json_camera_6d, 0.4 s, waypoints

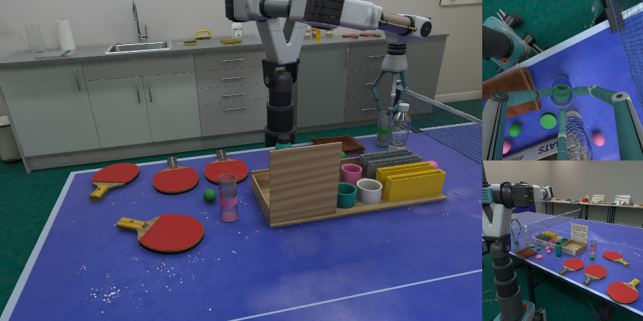R 541 -186 1316, 4 90 44, 73 28 -63, 42, tips 0 -27 198, 23 13 199, -24 13 199. Base. Camera 576, -4 -90 -44
{"arm": {"position": [0.541, -0.186, 1.316], "rotation": [0.687, -0.342, 0.641, 0.726, 0.277, -0.630], "gripper": 0.042, "thumb": [0.000, -0.027, 0.198], "index": [0.023, 0.013, 0.199], "middle": [-0.024, 0.013, 0.199]}, "base": [0.000, 0.000, 0.000]}

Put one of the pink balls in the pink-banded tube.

{"arm": {"position": [0.541, -0.186, 1.316], "rotation": [0.687, -0.341, 0.641, 0.726, 0.277, -0.630], "gripper": 0.046, "thumb": [0.000, -0.029, 0.199], "index": [0.026, 0.014, 0.200], "middle": [-0.025, 0.014, 0.199]}, "base": [0.000, 0.000, 0.000]}
